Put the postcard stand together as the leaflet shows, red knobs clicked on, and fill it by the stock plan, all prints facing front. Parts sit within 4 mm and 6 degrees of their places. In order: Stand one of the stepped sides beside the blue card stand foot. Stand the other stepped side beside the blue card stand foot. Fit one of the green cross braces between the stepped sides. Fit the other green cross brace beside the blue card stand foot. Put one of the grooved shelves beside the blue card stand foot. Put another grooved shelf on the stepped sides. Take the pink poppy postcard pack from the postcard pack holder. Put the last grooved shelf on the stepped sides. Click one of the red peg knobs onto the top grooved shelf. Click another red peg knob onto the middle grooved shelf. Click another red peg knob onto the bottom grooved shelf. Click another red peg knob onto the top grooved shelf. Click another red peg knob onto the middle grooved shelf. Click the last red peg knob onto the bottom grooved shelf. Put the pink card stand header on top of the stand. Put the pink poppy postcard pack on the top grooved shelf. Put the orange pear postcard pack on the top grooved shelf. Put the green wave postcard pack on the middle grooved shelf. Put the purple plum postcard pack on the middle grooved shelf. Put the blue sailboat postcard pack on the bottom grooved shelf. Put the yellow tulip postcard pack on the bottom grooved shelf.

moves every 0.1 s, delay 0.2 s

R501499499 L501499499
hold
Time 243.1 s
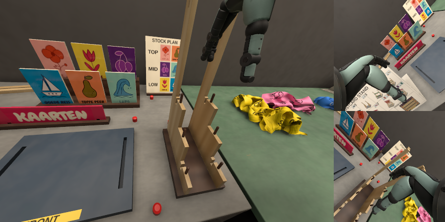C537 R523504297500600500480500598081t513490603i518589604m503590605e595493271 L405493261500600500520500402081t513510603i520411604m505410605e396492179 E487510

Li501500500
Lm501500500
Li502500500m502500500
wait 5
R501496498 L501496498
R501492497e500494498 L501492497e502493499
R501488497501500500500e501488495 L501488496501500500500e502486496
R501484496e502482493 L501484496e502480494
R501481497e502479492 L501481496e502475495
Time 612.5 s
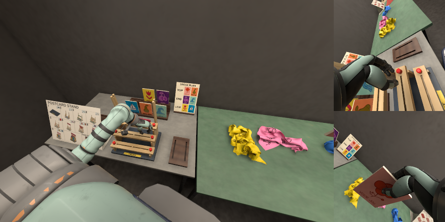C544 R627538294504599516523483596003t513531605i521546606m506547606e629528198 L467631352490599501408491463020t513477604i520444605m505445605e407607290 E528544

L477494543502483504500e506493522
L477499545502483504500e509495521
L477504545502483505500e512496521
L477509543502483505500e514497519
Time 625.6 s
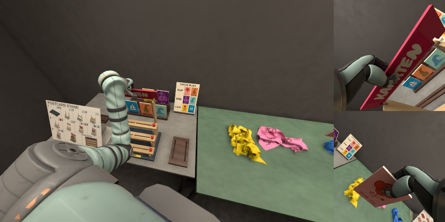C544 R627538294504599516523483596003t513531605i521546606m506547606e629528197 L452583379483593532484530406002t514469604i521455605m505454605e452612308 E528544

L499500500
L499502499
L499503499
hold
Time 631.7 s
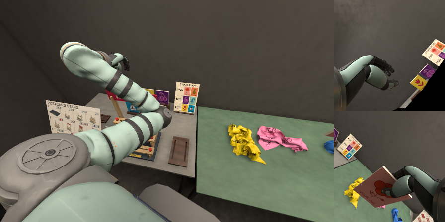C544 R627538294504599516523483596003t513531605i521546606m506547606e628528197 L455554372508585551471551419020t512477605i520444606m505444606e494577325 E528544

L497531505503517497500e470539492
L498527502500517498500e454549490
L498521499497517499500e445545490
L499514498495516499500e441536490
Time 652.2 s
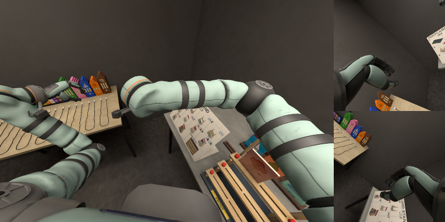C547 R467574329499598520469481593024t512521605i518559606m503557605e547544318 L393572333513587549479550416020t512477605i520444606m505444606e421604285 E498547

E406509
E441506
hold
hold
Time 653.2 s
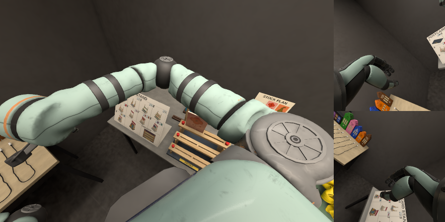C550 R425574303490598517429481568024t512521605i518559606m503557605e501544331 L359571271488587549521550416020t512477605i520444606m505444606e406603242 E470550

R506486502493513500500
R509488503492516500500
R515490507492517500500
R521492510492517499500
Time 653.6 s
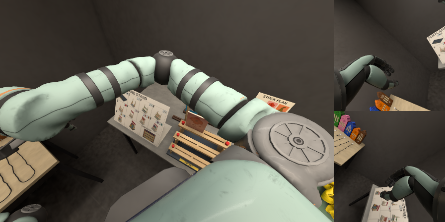C550 R427569303491599510441487579024t512521605i518559606m503557605e501535330 L359571271488587549521550416020t512477605i520444606m505444606e406603242 E470550

R529494513492517498500
R536496517492517497500
R543496521493516496500
R548497523494515496500
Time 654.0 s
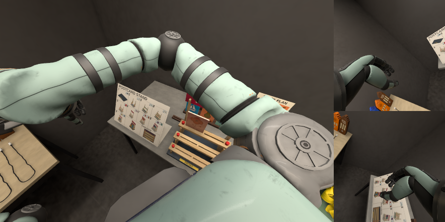C550 R437567308494600500464498593024t512521605i518559606m503557605e509525334 L359571271488587549521550416020t512477605i520444606m505444606e406603242 E470550

R550498524494514495500e543475511
R551498525495512495500e545477508
R551498525496511495500e547485508
R551499524497510495500e547493507
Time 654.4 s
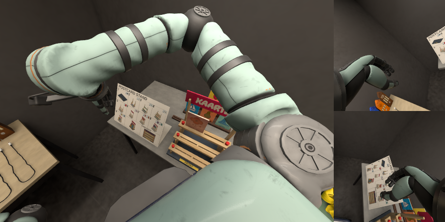C550 R458566318498600491486509599024t512521605i518559606m503557605e528514339 L359571271488587549521550416020t512477605i520444606m505444606e406603241 E470550

R550500525497509495500e546499505
R550501525497509495500e548502503
R550502525498509496500e549503500
R550503526499508496500e548506497
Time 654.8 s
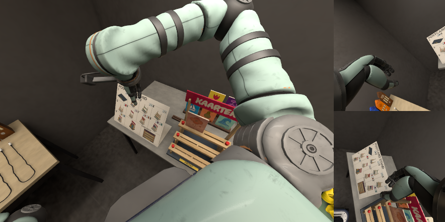C550 R480566329502599486502514599024t512521605i518559606m503557605e550513341 L359571271488586549521550416020t512477605i520444606m505444606e406603242 E470550

R550503525499507495500e547507494
R550505525499507495500e545509491
R549506526499507495500e543511489
R548507526500507495500
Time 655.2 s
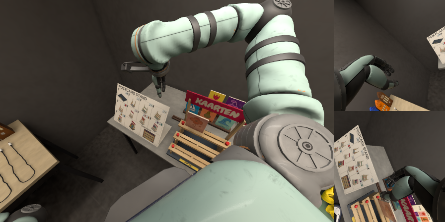C550 R501568340506598483515516598024t512521605i518559606m503557605e571516338 L358571271488587549521550416020t512477605i520444606m505444606e406603241 E470550

R548510526501507495500
R547512526501507495500
R546514525501506496500
R546516525501506496500
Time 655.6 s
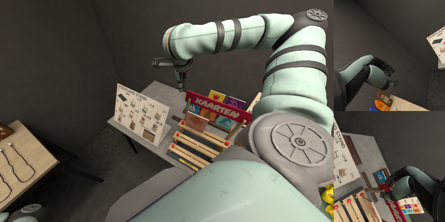C550 R522573352510598481527516595024t512521605i518559606m503557605e588520331 L358571271488587549521550416020t512477605i520444606m505444606e405603242 E470550

R544519525502506495500
R542522524502506495500
R541526524503506495500
R539529523504505495500
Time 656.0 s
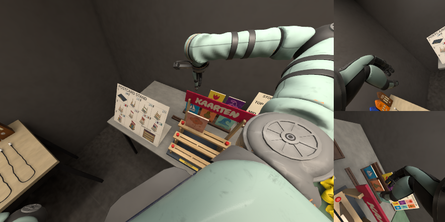C550 R542581363514597481537513592024t512521605i518559606m503557605e598524324 L358571271488587549521550416020t512477605i520444606m505444606e405603242 E470550

R535533521504505496500
R532537520504505496500
R528541518505504495500
R524544516506504495500
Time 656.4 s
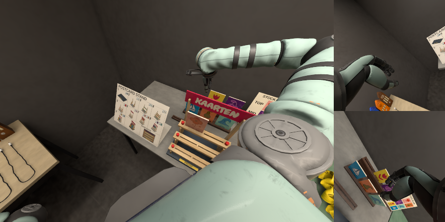C550 R559595373519597483546506589024t512521605i518559606m503557605e601529322 L358571271488587549521550416020t512477605i520444606m505444606e405603242 E470550

R520547513507503496500
R517549511507502496500
R514550507508502496500
R511549504508501496500
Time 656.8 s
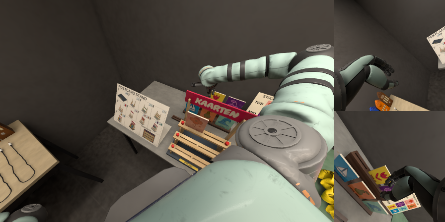C550 R570615381525596490551496586024t512521605i518559606m503557605e599538326 L358571271488587549521550416020t512477605i520444606m505444606e405603242 E470550

R507539502507500496500
R504527499506500497500
R501514498
hold
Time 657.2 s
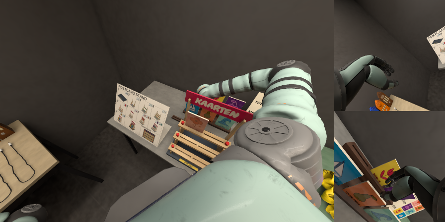C550 R575635383531595499553484584024t512521605i518559606m503557605e595549330 L358571271488587549521550416020t512477605i520444606m505444606e405603241 E470550

hold
hold
hold
hold
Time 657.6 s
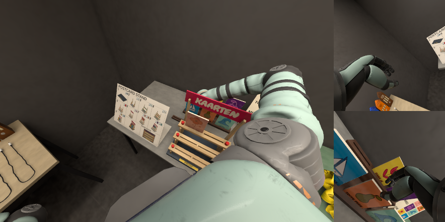C550 R575637383531595501552482583024t512521605i518559606m503557605e595550330 L358571271488587549521550416020t512477605i520444606m505444606e405603242 E470550

hold
R499498499
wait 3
R502509497t501504499i502497499m502499500
R504519496t501508498i502495499m502497499
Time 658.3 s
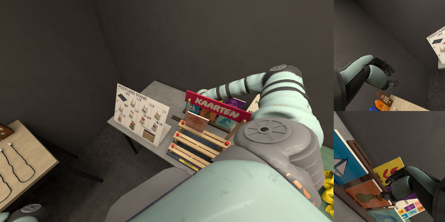C550 R575637383531595501552482583024t512521605i518559606m503557605e595550330 L358571271488587549521550416020t512477605i520444606m505444606e405603242 E470550

R505522497t500503499i502498499m502500499
R506521497t500504499i500498499m500498499
R506519497t500506498i500497499m500498499
R505517497t501506499
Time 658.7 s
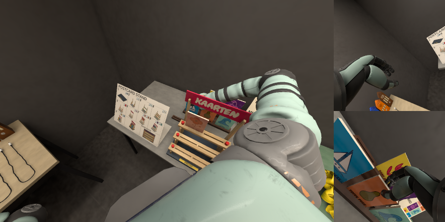C550 R577645382531595501552482583017t513526604i520555605m506556605e593556331 L358571271488587549521550416020t512477605i520444606m505444606e405603242 E470550

R502509497m500498500
Rt500502500
R500498499t499492502i500502501m500501501
hold
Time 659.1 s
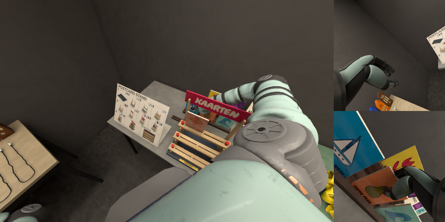C550 R578652381531595501552482583009t513532603i520552604m505554604e593559331 L358571271488587549521550416020t512477605i520444606m505444606e405603242 E470550

Rt499497502i500500501m500499501
Rt500503500i500496500m500496500
Rt500505500m500496500
Rt500506500i500495500m500495500
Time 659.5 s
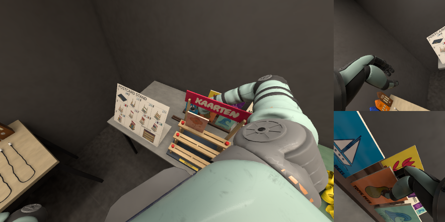C550 R578652381531595501552482583015t512526605i520554605m505554605e593559331 L358571271488587549521550416020t512477605i520444606m505444606e405603242 E470550

Ri500496500m500496500
Rt500505500i500496500m500495500
Rt500502500i500495500m500497500
Rt500502499i500499500m500499500
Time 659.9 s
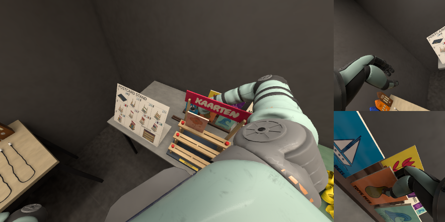C550 R578652381531595501552482583005t512531605i520548605m505549605e593559331 L358571271488587549521550416020t512477605i520444606m505444606e405603242 E470550

R500498499t501504498m500499499
R500494499
R500488499
R500483499
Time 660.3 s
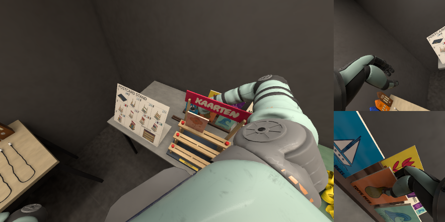C550 R578651381531595501552482583004t513532605i520548606m506548606e593558331 L358571271488587549521550416020t512477605i520444606m505444606e405603242 E470550

R500481499
R500481499
R500482499
R500489499
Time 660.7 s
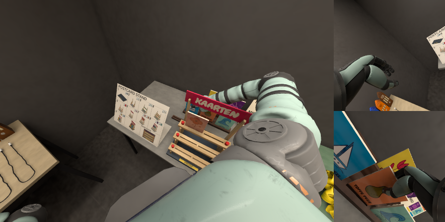C550 R578645381531595501552482583003t513532604i520548606m506548605e595553330 L358571271488587549521550416020t512477605i520444606m505444606e405603242 E470550

hold
R500498499
hold
hold
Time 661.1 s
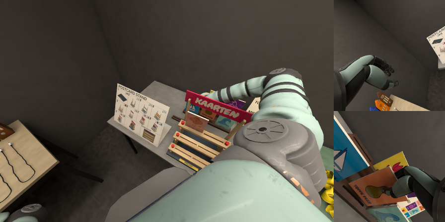C550 R578641381531595501552482583003t513532604i520548606m506548605e596552329 L358571271488587549521550416020t512477605i520444606m505444606e405603242 E470550

R499484496497501503500
R498469493494501505500
R498457492494500505500t499503500i499498499
R498449492496500505500
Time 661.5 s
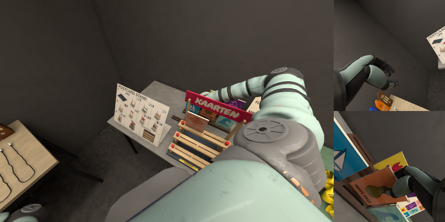C550 R578637380528596497553487583003t513532604i520548606m506548605e599547327 L358571271488587549521550416020t512477605i520444606m505444606e405603241 E470550

R499446494497499504500
R501445497498499503500
R502445500499498502500
R502445502500497501500
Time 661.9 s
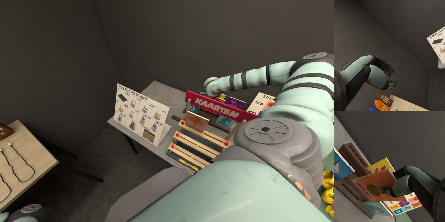C550 R577615378522597492553495585003t512532605i519548605m506548605e605533319 L358571271488587549521550416020t512477605i520444606m505444606e405603242 E470550

R502445503501497501500
R502446503502497500500
R501445503502497500500
R500445502502497500500
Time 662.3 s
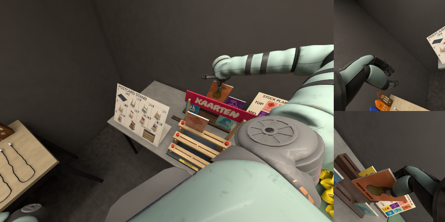C550 R578592379520598494549495587003t512532605i519548605m506548605e608523311 L358571271488587549521550416020t512477605i520444606m505444606e405603242 E470550

R499446501503496499500
R498446501503496499500
R497446500504496499500
R496446499505495498500
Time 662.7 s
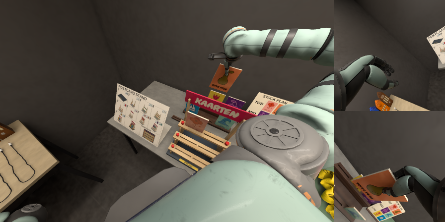C550 R578568381521598499544491589003t512532605i519548605m506548605e610519306 L358571271488587549521550416020t512477605i520444606m505444606e405603242 E470550

R495446497505494498500
R494447495505494498500
R492452494507492496500
R491460493509491495500
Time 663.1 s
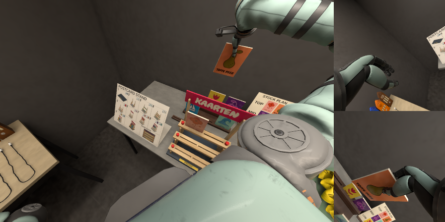C550 R576544381523597508537484592003t512532605i519548605m506548605e610517304 L358571271488587549521550416020t512477605i520444606m505444606e405603242 E470550

R494477494508492496500e504501494
R497492495506494498500
R499498497503497499500
hold
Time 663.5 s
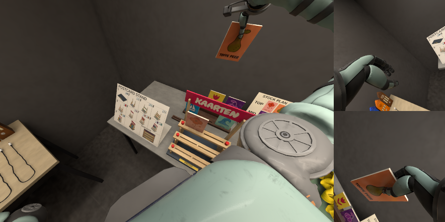C550 R573531380527594522524471593003t512532605i519548605m506548605e611517302 L358571271488587549521550416020t512477605i520444606m505444606e405603242 E470550

hold
hold
hold
Rt501503499i500499500 B502503496
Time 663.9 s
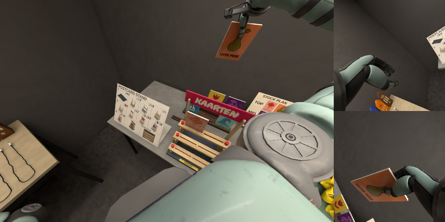C550 R573531379527593524522470593003t512532605i519548605m506548605e611517302 L358571271488587549521550416020t512477605i520444606m505444606e405603242 E470550

B505508488
B508513478
B512519470
B516524462
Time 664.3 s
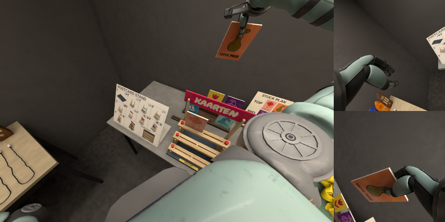C550 R573531379527593524522470593004t513532605i520548606m506548605e610517301 L358570271488586549521550416020t512477605i520444606m505444606e403603243 E470550

B519528455
B522532447
B524536441
B527540435
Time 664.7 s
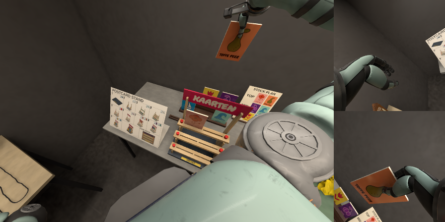C550 R572531379527593524522470593004t513532605i520548606m506548605e610517300 L358571271488586549521550416020t512477605i520444606m505444606e402603245 E470550

B530543431
B532545427
B533546424
B533547422
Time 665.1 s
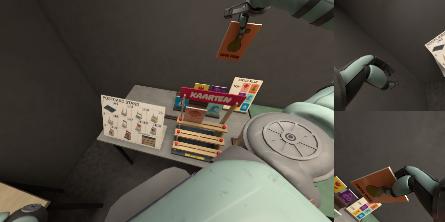C550 R573531380527593524522470593004t513532605i520548606m506548605e609517299 L358571271488586549521550416020t512477605i520444606m505444606e401603246 E470550

B534548420
B535548420
B534547422
B533546423
